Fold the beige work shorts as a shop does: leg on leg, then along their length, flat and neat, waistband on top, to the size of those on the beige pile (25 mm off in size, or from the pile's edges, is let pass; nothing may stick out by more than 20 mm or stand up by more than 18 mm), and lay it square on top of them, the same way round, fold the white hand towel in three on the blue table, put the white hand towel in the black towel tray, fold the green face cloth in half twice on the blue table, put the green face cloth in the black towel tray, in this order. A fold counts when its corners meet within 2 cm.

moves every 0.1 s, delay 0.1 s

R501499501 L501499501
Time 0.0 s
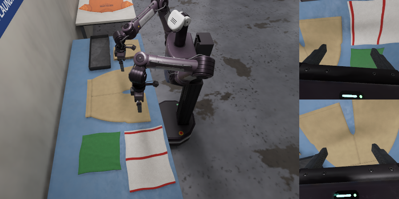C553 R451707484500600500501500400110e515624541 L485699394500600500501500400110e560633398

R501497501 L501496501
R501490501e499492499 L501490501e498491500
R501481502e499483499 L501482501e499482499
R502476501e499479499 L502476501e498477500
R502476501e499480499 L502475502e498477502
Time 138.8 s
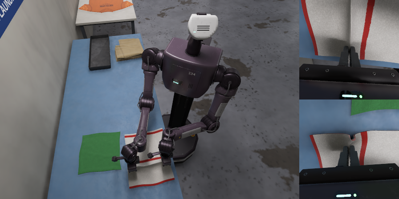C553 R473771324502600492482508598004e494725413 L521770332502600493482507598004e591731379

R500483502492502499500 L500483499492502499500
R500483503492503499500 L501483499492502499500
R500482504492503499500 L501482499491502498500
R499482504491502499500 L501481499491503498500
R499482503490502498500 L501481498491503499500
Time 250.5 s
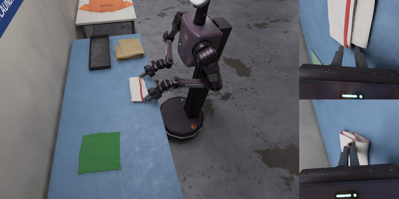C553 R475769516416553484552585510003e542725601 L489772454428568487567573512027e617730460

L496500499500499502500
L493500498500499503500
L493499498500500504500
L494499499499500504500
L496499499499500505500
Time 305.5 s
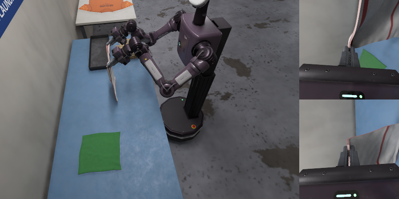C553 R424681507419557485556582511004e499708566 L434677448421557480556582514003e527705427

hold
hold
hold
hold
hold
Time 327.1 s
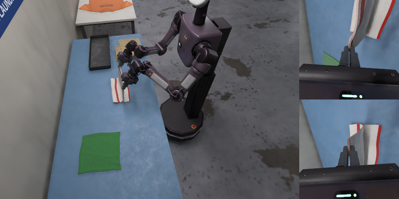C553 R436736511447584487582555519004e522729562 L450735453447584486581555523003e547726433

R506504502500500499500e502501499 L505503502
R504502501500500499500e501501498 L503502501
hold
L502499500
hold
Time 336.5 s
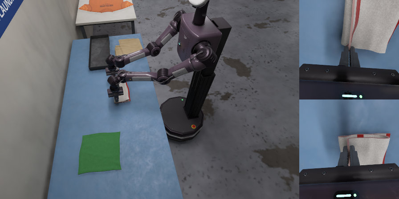C553 R421770508495600499597505524004e507709535 L434768450495600498596505527003e523708458

R501499501 L503499499
R501499502 L503499498
hold
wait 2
R503496501 L503496501
R504494501 L503494502
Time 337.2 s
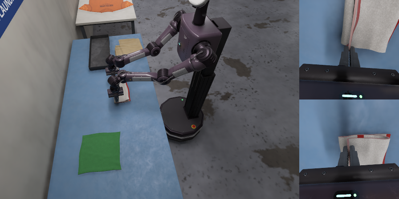C553 R420770508495600499597505523004e506709535 L434768449495600498596505527003e524708458

R504494502500501500500 L504493502
R504494502 L505494502
R504495501 L505495501
R504496501 L504496501
R505498502500500499500 L504498501501500499500
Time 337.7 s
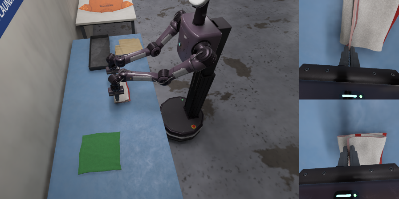C553 R422768509495600499597505523004e507711536 L435766450495600498596505527003e525710457

R505499502500500498500 L505499501501500498500
R505500502500500497500 L505499501501500498500
L504499501500500498500
R503501501500500498500 L503501500500500498500
R502502500 L502503500
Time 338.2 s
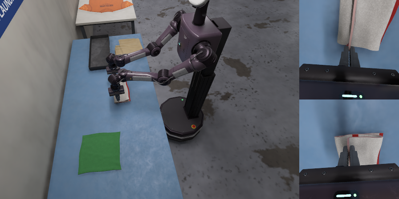C553 R423768509498600499597502523004e507711537 L437766451498600499596502527003e524709457

R500503500501500499500 L501504500501500499500
R500504500 L501504500
R501502500
hold
hold
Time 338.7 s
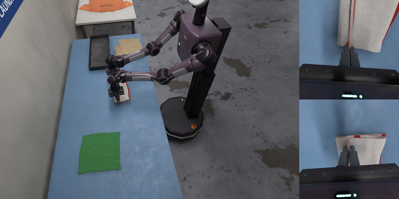C553 R423770509500600500597500523004e506709536 L436768451500600500596500527003e523708457

hold
R502499501500500500507 L502499499500500500510
R501499501500500500518 L501499499500500500520
hold
R501498501500500500533 L502498499499500500530
R502497501 L502498499
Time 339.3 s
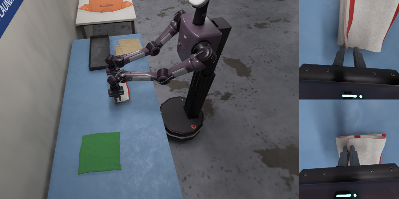C553 R423770509500600500597500523011e506709536 L436768451500600500596500527028e523708457

R502496501500500500535 L502497500500499500518
R501496501 L501496500
R501494501500500500519 L501495500500500500515
R502493501 L502494500
R502491501500500500512 L503493500500500500512
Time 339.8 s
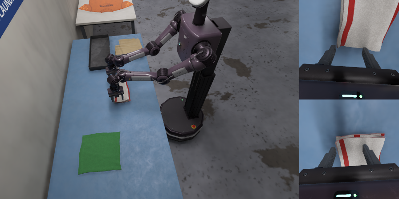C553 R422769509500600500597500523066e505709536 L436767451500600500596500528066e523707457

R503489502e497495499 L504491500
R504488503500500501508e497496500 L505490500500500500508
R504489503e498499501 L505491501
R505491502e498500502 L506493501500501500500
R506493503e499500503 L506494501
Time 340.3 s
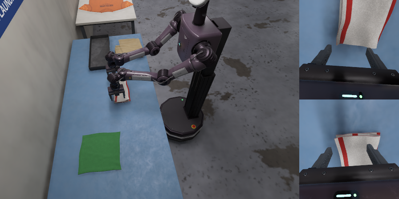C553 R423763510499600500597501523086e505709537 L437763451500600500596500527086e523708456

R506495503500500499504e500501503 L507496501500501500504
R507495504e500502504 L508497502500502500500
R508495505e501503504 L508497503500502500500
R509497504 L509497503
R508498504 L509498503500501500500
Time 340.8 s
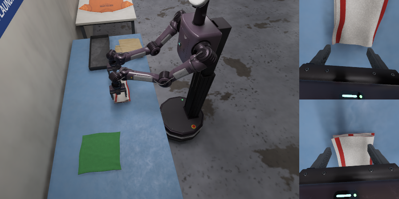C553 R426761511500600500597500523090e506712541 L440761452500600500597500524090e526711454

R505498503 L506498502
R503499501500500500503 L503499501500501500503
hold
hold
hold
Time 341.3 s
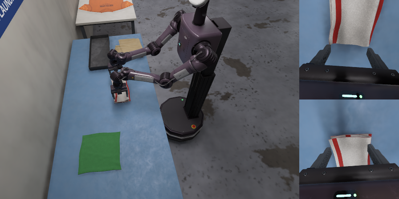C553 R428761512500600500597500523090e507714543 L442761453500600500597500523090e528713454

hold
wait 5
L501499501
hold
hold
hold
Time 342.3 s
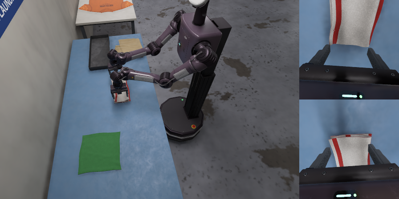C553 R428761512500600500597500523093e507714542 L442761453500600500597500523093e527713454

R502501502 L503501499
R503504502 L504503499
R503506503 L504506499
R503507503 L503507499
R503508502 L503508499
R502509501 L503509499
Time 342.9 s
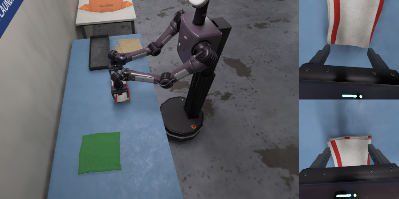C553 R429764513500600500597500523093e509715543 L443764453500600500597500523093e528714454

R502510501 L502510499
R502510501500500501503 L501511500500500499504
R501510501 L500510500
R501510501 L500509500
R501509500 L501509500
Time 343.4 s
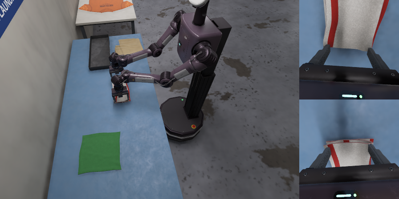C553 R429769514500600500597500523093e511716541 L443769453501600500597499523093e528714456

R501508500 L501508500
R501506500 L501507499
R501504500 L501504499
R501502501 L502502500
hold
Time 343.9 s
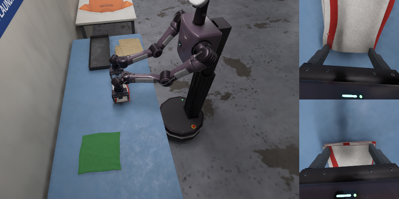C553 R429774513500600500597500523096e511716539 L442774452501600500597499523097e528714458

hold
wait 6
R501499501 L501499500
R501498501501501500500 L501497500
R501496501 L501495500
R501494501 L501494499500500501500
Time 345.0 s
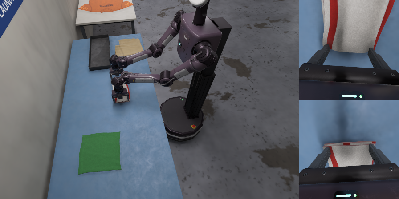C553 R429774513500600500597500523096e511716539 L442774453501600500597499523097e528713458

R501491500 L501492500
R502489500500500500495 L502490500499500500494
R502487500 L503487500
R503486501500500500491 L503485501500500500490
R504485500 L504485502
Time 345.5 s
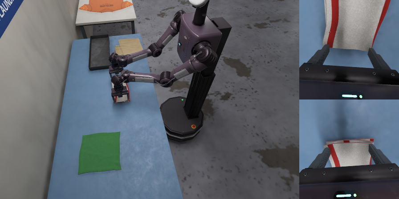C553 R429769513500600500597500523092e510716541 L442769453500600499597500523097e528714457

R506488500500500500489 L506488503500500501480
R507493500 L507493504
R508497499500500500490 L507497504500500500490
R508499499 L507499504
R508499500500500500491e499499498 L507499504500500499492
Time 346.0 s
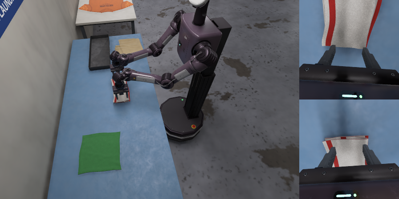C553 R432765513500600500597500523066e511717544 L445765455499600499597501523066e530716454

R507499500e498498498 L507499504
R506499499500500500495e500500499 L507499503500499500494
R506499499 L506500502
R506498500 L505499502
R504499500
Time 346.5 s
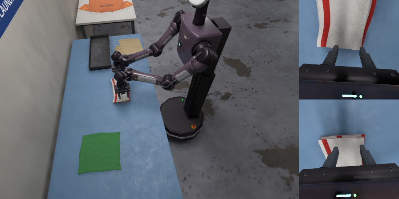C553 R434765512500600500597500523052e512719545 L447765456500600499597500524052e532718453

hold
hold
hold
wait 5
R501501500 L501501500
R502503500 L501503500
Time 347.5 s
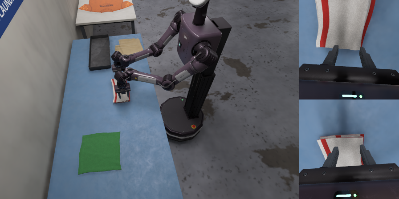C553 R435765512500600500597500523052e512719546 L448765457500600499597500524052e532718453

R502505500 L502505500
R501507500 L502507500500501500500
R501508500 L502508500
R502508500 L501508500
R501507500 L501507501
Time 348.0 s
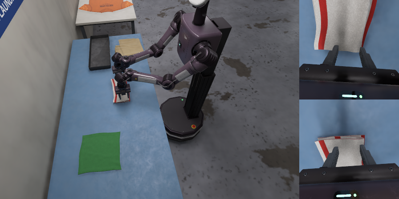C553 R435769512500600500597500523052e513720544 L448769457500600500597500523052e533719455

R501506500 L501507501
R502505501 L502506500
R502504501 L501504499501500501500
R501502500
R501500500 L501499500500500500500
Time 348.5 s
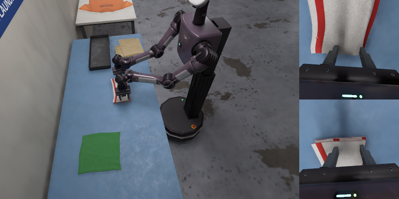C553 R435773512500600500597500523052e514720543 L448773457500600500597500523052e533719457

hold
L502499500
hold
R501500501 L502501500
R501501501 L501502500
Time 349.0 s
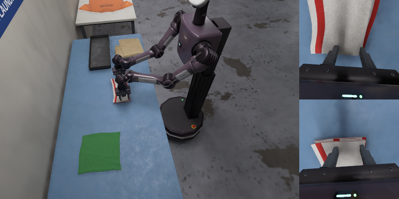C553 R435773512500600500597500523052e514720542 L448773457500600500597500523052e533719457

R502501500 L501503500
R502501500 L501503500
L502503500
R501501500
R501502500 L502502500
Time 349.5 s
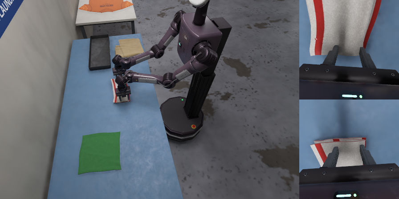C553 R435774512500600500597500523052e515720542 L448774457500600500597500523052e533719458

R501502500
R501502500 L502502500
R501502500 L501503500
R502502501
R502502501500500500494 L502502500500500500494
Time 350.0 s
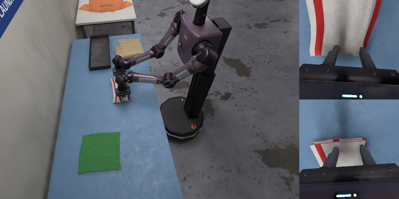C553 R435774512500600500597500523052e515720541 L448775457499600500597500523052e533719458

L502503500
R501502500500500499494
R501503500
hold
R502502501
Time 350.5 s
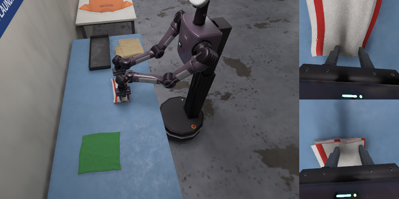C553 R435775512500600500597500523046e514720541 L447775457499600500597501523046e533719458

R502502501500500500495 L502503499500500499495
hold
hold
hold
hold
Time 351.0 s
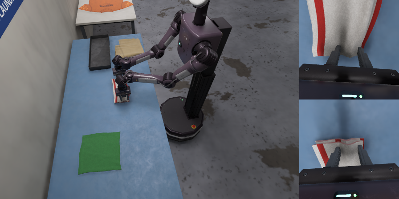C553 R435775512499600500597501523042e515720541 L447775457499600500597501523042e533719458

R502503501
R502503501500500499495 L502504500500500500495
hold
L503503499500500499500
hold
hold
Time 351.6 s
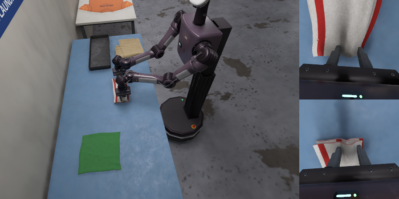C553 R435775512500600500597500523037e515720541 L447775457499600500597501522041e533719458

hold
R502502501500500500495 L502503500500500499494
L502504500
hold
R502503501
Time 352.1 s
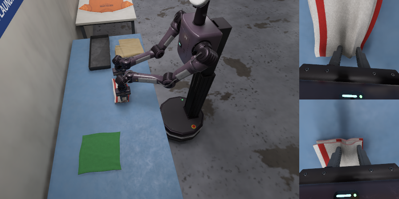C553 R435775512500600500597501523037e515720541 L447775457499600500597501522034e533719458

hold
L503503500
R502503501500500499494 L503503500500500499494
L503504499
hold
R502502501
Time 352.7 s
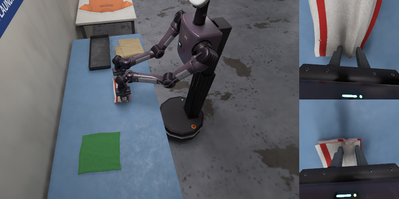C553 R435775512500600500597500523029e515720541 L447775457499600500597501522034e533719458

hold
R501503501501500500500
R501503501501500500495 L503504500500500500493
R502502501
hold
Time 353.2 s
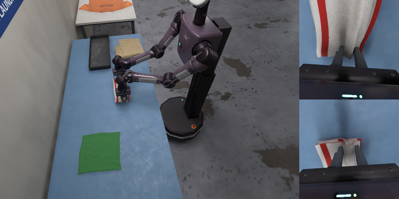C553 R435775512500600500597500523028e515720541 L447775457499600500598501522025e533719458

hold
R501502501500500500493 L503504499500499499494
hold
R502503501500500500492 L502504499500500499492
hold
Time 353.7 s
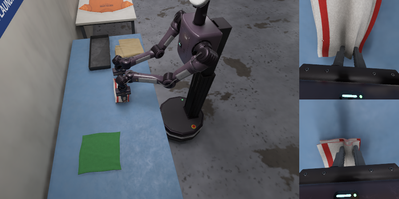C553 R435774512500600500597500523021e515720541 L447775457499600500597501523021e533719458

L503505499500500499494
R501502501500500499500
L503504499
R502503501500500500490
hold
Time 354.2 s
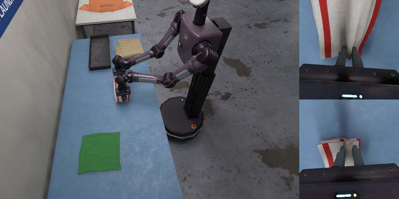C553 R435774512500600500597500523018e515720541 L447775457499600500597501522013e533719458

R502502502500500499494 L503504499500500499507
L503504499500500499490
hold
hold
R501503501
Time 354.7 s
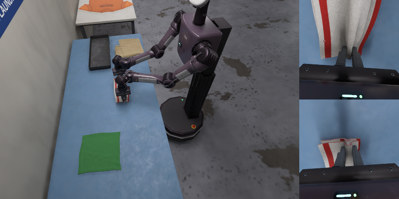C553 R435774512500600500597500523016e515720541 L447775457499600500597501522014e533719458

hold
L503505499500500499497
hold
L503504499
L503504499500499500495
hold
L503504499500500499500
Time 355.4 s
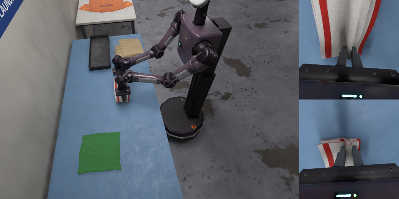C553 R435774512500600500597500523016e514720541 L447775457499600500598501522011e533719458

hold
hold
L503505499
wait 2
R501501501500501501500 L503503499
R501499501 L503500499500500500500
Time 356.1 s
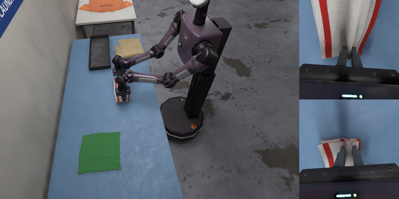C553 R435774512500600500597500523016e514720541 L447775457499600500597501522010e533719458

R501497501500500501500 L502498499
R501494501500500502500 L502496499500499501500
R501493501500500502500 L502493499
R501492501500500502500 L502491499499500501500
R500491501 L501491499499500502500
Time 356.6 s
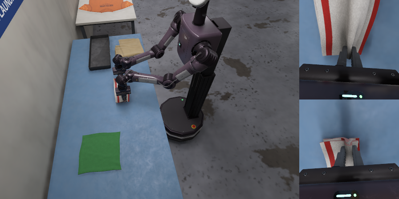C553 R435772512497600500597503523016e515721543 L447772457498600500597502523010e534720457

R500492501500500502500 L501492499
R500493501 L501493499500499501500
R501494501500500501500 L501494499
hold
L501498500
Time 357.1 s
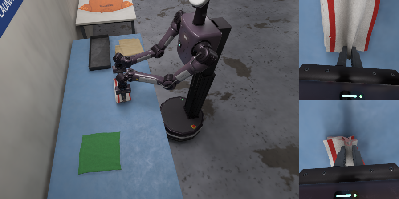C553 R434768512495600499597505523015e515721545 L447769457496600499597504523010e534720456

hold
hold
L502499499500500501513
L502499499500501500535
hold
L501498500499500500540
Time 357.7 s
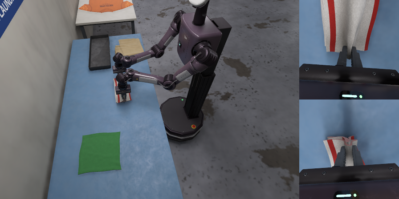C553 R434769512495600499597505523015e515721545 L447769457496600500597504523019e534720455

L501496501499500499531
L501495500500500499528
L501495500501500498500
R501499500 L501494500501500498500
L500494500
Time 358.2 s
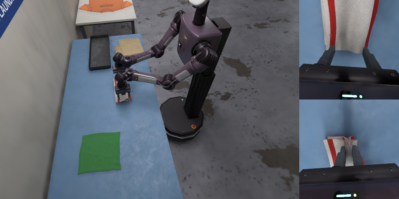C553 R434769512495600499597505523015e515721545 L447767457499600500597501523068e533719455

L501496499
L501496500
L501496500
hold
hold
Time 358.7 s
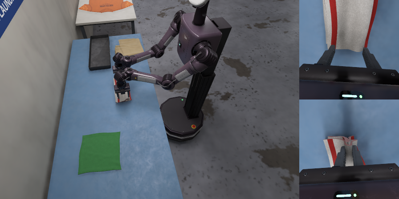C553 R434769512495600499597505523015e515721545 L447765457499600500597501523068e532718454

L502498500
hold
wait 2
L501501501
L500503501500500500497
L500504502
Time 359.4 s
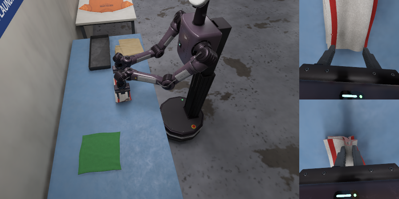C553 R434769512495600499597505523015e515721545 L447765457499600500597501523068e532718454

L500505502500500500500
L501506502500500499500
L501506501
L501506501
L502507501
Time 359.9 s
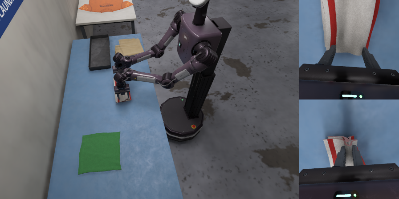C553 R434769512495600499597505523015e515721545 L446769458500600500597500523065e531717456

L503506501
L503505500
L502505500
L502504500
L502502500500500500497
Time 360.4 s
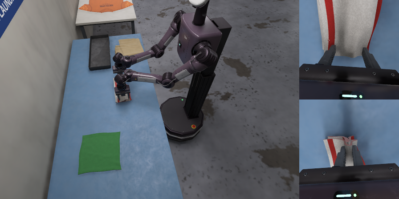C553 R434769512495600499597505523015e515721545 L447773458500600500597500523065e532718458

L502500500500500500508
hold
hold
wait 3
L502500499
L502502499
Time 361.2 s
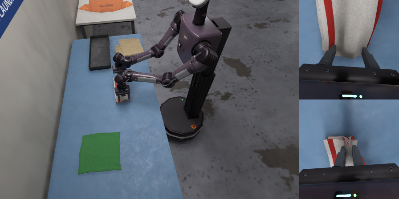C553 R434769512495600499597505523015e515721545 L447773458500600500597500523063e532718458

L501504500
L501505500
L502505500
L502504500
hold
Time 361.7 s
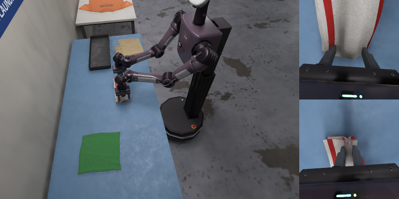C553 R434769512495600499597505523015e515721545 L447775458500600500597500523063e532718459

L502504500
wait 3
L502504500
L502504500500500500495
hold
L501504499
hold
L502504500500499499495
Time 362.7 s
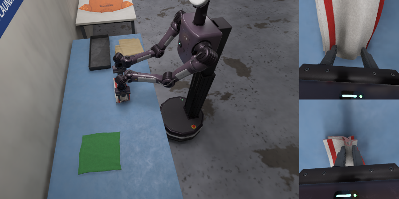C553 R434769512495600499597505523015e515721544 L446775458500600500597500523058e532718459

hold
hold
hold
L502504500500500500495
hold
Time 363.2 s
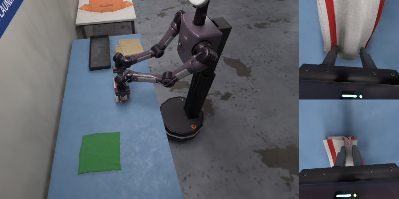C553 R434769512495600499597505523015e515721544 L446775458500600500597500523050e532717459

hold
hold
L502504500500500499495
hold
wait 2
L502505499500500499495
